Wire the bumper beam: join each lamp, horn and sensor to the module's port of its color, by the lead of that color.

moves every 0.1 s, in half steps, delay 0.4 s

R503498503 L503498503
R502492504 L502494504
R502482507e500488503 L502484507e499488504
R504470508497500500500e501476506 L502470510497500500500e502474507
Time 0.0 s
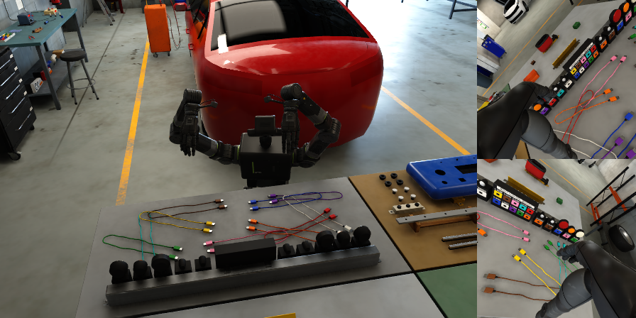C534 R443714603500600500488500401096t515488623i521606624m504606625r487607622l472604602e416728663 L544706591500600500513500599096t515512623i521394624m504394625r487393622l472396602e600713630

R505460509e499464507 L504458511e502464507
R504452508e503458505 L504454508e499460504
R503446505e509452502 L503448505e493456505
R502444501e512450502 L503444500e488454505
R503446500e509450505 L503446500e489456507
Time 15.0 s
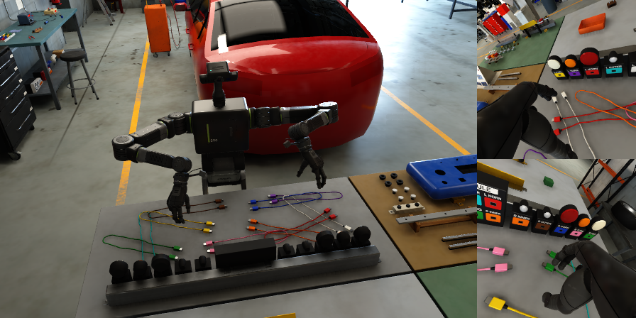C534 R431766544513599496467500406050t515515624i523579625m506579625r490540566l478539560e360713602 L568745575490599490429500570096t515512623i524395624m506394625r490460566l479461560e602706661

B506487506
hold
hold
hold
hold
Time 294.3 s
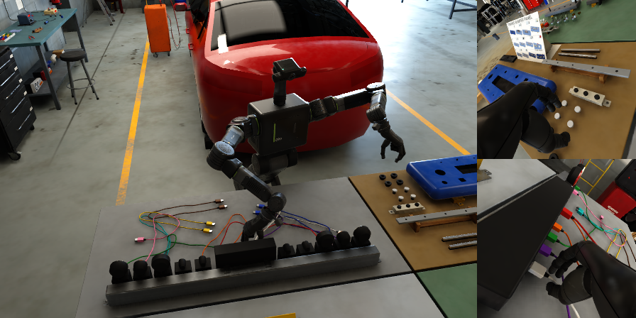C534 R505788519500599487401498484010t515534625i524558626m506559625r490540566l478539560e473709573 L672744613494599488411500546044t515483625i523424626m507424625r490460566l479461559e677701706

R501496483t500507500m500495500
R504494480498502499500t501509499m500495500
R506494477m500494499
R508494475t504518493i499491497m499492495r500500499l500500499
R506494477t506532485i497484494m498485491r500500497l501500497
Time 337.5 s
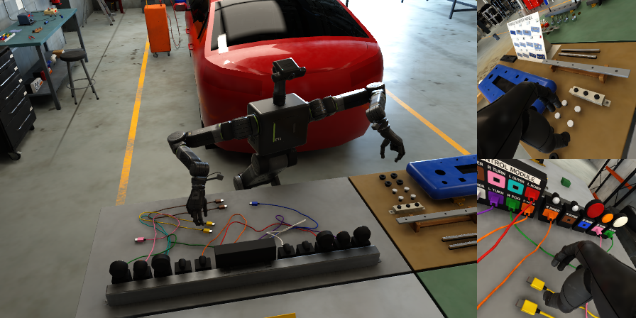C534 R450779555513599495472499404044t515517624i524577625m507577626r490540566l478539560e415737652 L671744614494599488411500546044t515483625i523424626m507424625r490460566l479461559e677701706

R512560495m500494500e501504493
R511558496t500504500i500496500m500494499e502506491
R508548496t500504500i500496500m500494500e502506491
R504532498i500496500m500495500e501502496
R501516498t500504500i500496500m500495500e501504498
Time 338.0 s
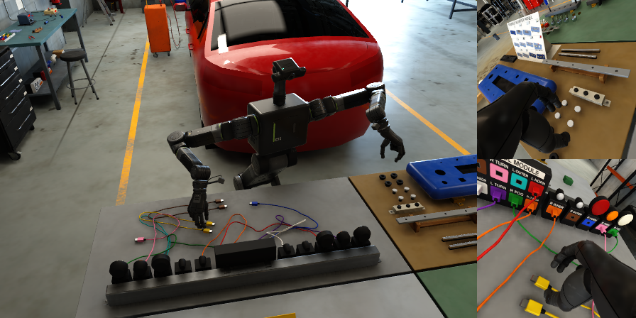C534 R452786555513599495473499404036t515521624i524572625m507572626r490540566l478539560e415737651 L671744614494599488411500546044t515483625i523424626m507424625r490460566l479461559e677701706

Rt500504500i500496500m500494500
Rt500504500i500496500m500495500
Rt500504500i500496500m500495500
R501502498t500504500i500496500m500494500
R501504498t500499500i500495500m500499500
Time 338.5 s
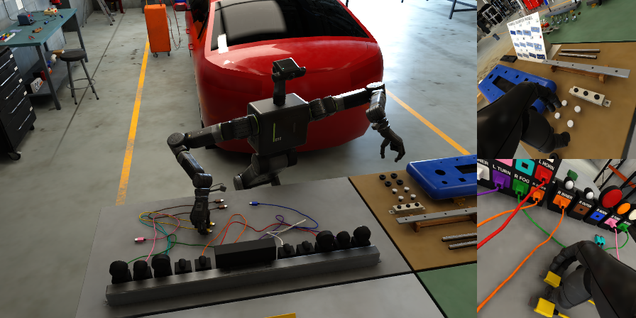C534 R453795554513599495473499404024t515526624i524567625m507564625r490540566l478539560e415738649 L671744614494599488411500546044t515483625i523424626m507424625r490460566l479461559e677701706

R501508498t500499500i500495500
R500512500i500495500
R502508501t500502500i500499500m500499500
R502504501t500507499m500498500l501500499
Rt501511497i499497498m499496498r500500497l501501498
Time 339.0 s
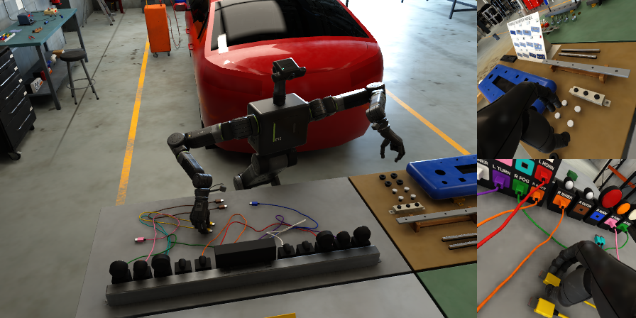C534 R453795554513599494473498404016t515528625i524560625m507559626r490540566l478539560e416738649 L671744614494599488411500546044t515483625i523424626m507424625r490460566l479461559e677701706

R500504500t501513496i498495498m499494498l501501497
Rr500500497
Rt501512497i499494498r500500497l501500498
Rr500500497l500500498
R500500500t501518495i499490497m500491497l500500498
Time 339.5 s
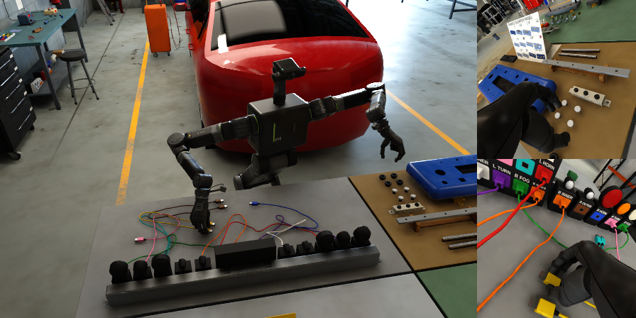C534 R453795554513599494473498404014t515529624i524559625m506558625r490540565l479539558e415738649 L671744614494599488411500546044t515483625i523424626m507424625r490460566l479461559e677701706

R500492500t502526490i498487495m499488494r500500497l500500498
R502474501t502527490m499487494l500501498
R503448500500502500500i497487495r500501497l500501498e500498503
R510422498497510497500t503527490m500487494l500501498e501502498
R518398497493522496500l500501498e502502488
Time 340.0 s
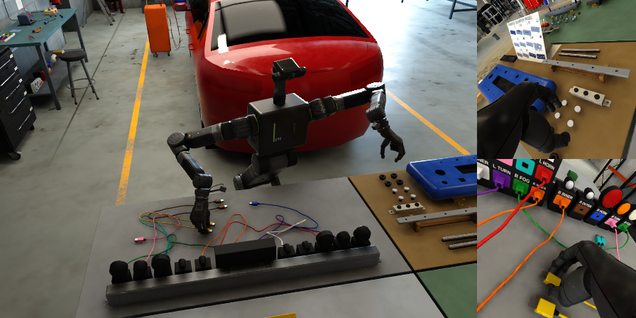C534 R453795554513599495473498404013t515530624i524558625m506558625r490540561l479540555e415738649 L671744614494599488411500546044t515483625i523424626m507424625r490460566l479461559e677701706

R527382496490532497500r499501499e500496472
R536372494487542494500e500490450
R549386491487546494500e502470419
R566406487488548495500r500501499e509442388
R589436480494548495500e525410357
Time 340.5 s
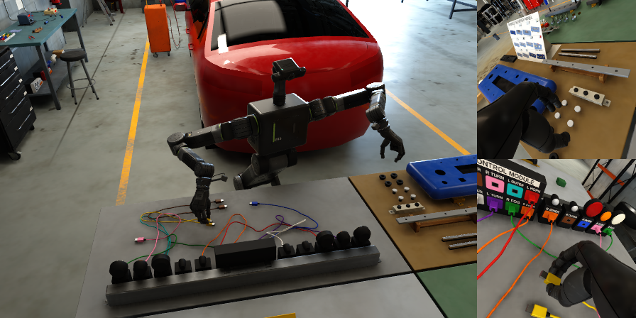C534 R455777554514599490463496407012t515531624i523558625m507557625r490541557l478541552e415738649 L671744614494599488411500546044t515483625i523424626m507424625r490460566l479461559e677702706

R613464474498548496500
R628488471501548496500
R635496472502548494500
R632504466502546494500
R624512460507544495500e652434382
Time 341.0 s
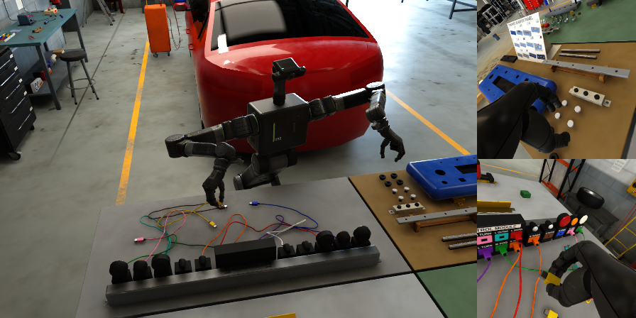C534 R471753551512596475428491431012t515531624i523558625m507558625r490542556l478542551e417727626 L671744614494599488411500546044t515483625i523424626m507424625r490460566l479461559e677701706

R604530446511542496500e649450411
R584546430516538500500e638476430
R559558422517526501500
R537564427514512501500
R518560437
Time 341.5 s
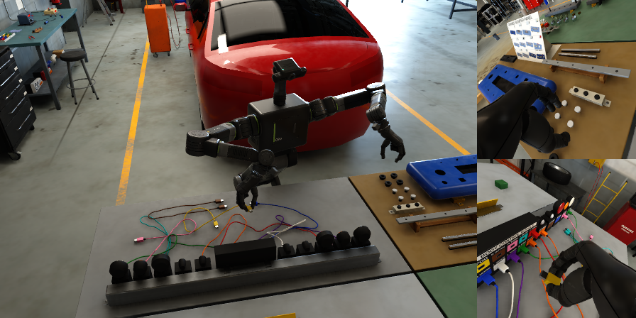C534 R506756540504597477405496469012t515531624i523558625m507558625r490542556l478541551e456698582 L672744614494599488411500546044t515483625i523424626m507424625r490460566l479461559e677702706

R506550448502498501500
R499532463500496500500m498486493
R498516477
R499504489
hold
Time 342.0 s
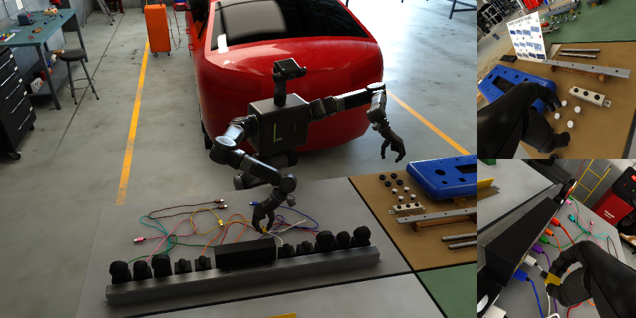C534 R516770524500599487402497481012t515531624i523558625m507558625r490542556l478541551e476702573 L672744613494599488411500546044t515483625i523424626m507424625r490460566l479461559e677701706

hold
R497498500
hold
hold
hold
R497496503
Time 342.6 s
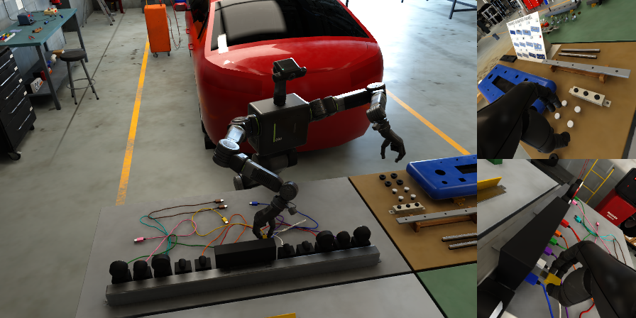C534 R516774519500599487402497480012t515530624i523558625m505557625r490542556l478541551e479705572 L672744613494599488411500546044t515483625i523424626m507424625r490460566l479461559e677701706

R493496505
hold
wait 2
R499498494500498500500
R500500487
R500500482500496500500
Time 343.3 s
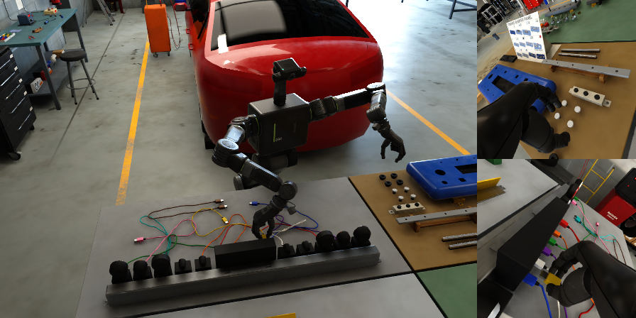C534 R516774519500599487402497480012t515530624i523558625m505557625r490542556l478541551e478705572 L672744613494599488411500546044t515483625i523424626m507424625r490460566l479461559e677701706

R501500477
R501498477498498499500
R501498483
R502498488t502527490
R501498493
R501498496
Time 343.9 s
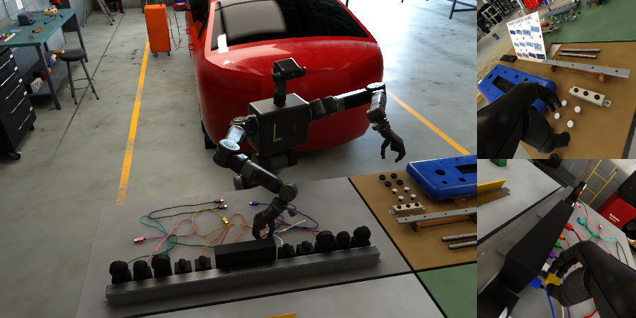C534 R516774516500599487403497478012t515530624i523558625m505557625r490542556l478541551e480705572 L672744613494599488411500546044t515483625i523424626m507424625r490460566l479461559e677701706

hold
hold
R504498495496500499500
R505498494
hold
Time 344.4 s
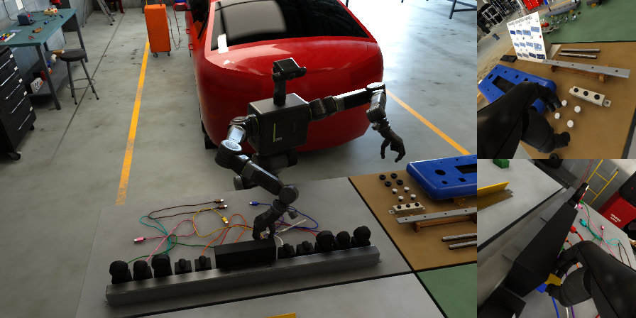C534 R516774513500599487403497477012t514531624i523558625m505557625r490542556l478541551e481706571 L672744614494599488411500546044t515483625i523424626m507424625r490460566l479461559e677701706

R504498495501498498500
R503498497
R503498500500500500500
R502498501500500500500
hold
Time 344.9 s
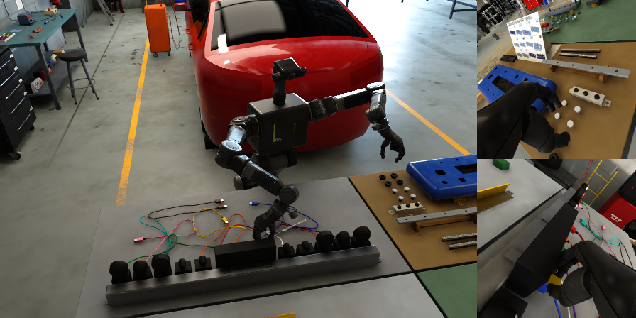C534 R516774512500599485403497478012t514531624i523558625m505557625r490542556l478541551e482706571 L672744614494599488411500546044t515483625i523424626m507424625r490460566l479461559e677701706

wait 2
Rt501514496i500493498m500493497
Rt499500500i500499500m500499500
Rt500499500i500501500m500501500
Rt500499500i499502500m500501500
Rt500498499i499502499m500502499
Rt500498500i500502500m500502500
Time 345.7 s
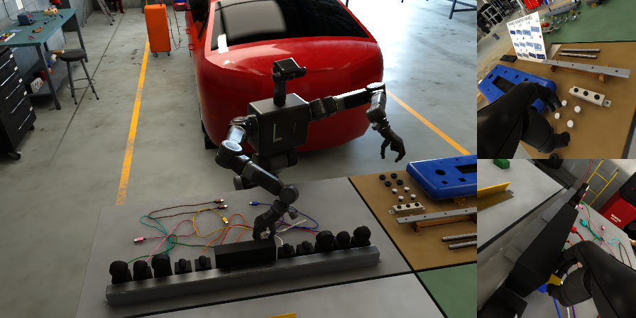C534 R516774512500599486403497477013t514530624i523559626m505558625r490542556l478541551e482706571 L672744614494599488411500546044t515483625i523424626m507424625r490460566l479461559e677701706

Rt501497500i500505500m500507500r500500503l500499501
Rt501499501i501505500m501507500r500499504l501498505
Rt501500500i501503500m501505500r500497504l500499504
Rm501501500r500499505l500499503
Rl500500502
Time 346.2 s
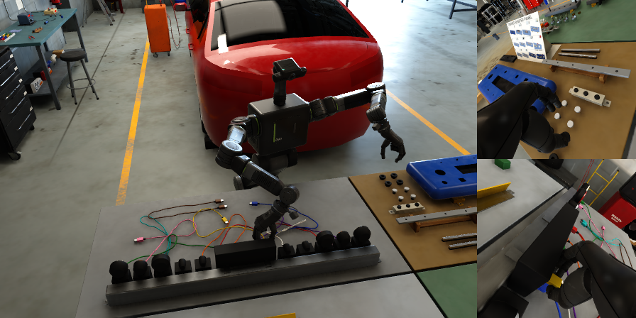C534 R517774512500599486403497477020t514527624i522563625m505561626r490542556l478541551e482706571 L672744613494599488411500546044t515483625i523424626m507424625r490460566l479461559e677701706

Rt500501500r500500504
Rr500500502l501500502
Rr500500502
R498498506r500500502l500500502
R497498516500504500500
